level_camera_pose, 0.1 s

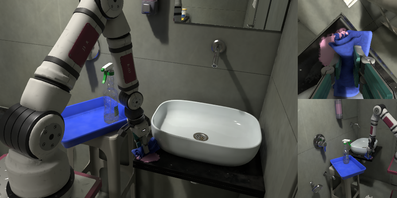R 10 637 870, 23 96 13, -53 1 85, 18. Camera 1382, 2 43 90, 100 -5 0
R503659468523596513447501585018

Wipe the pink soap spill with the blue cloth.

R502660467523596513447501585010
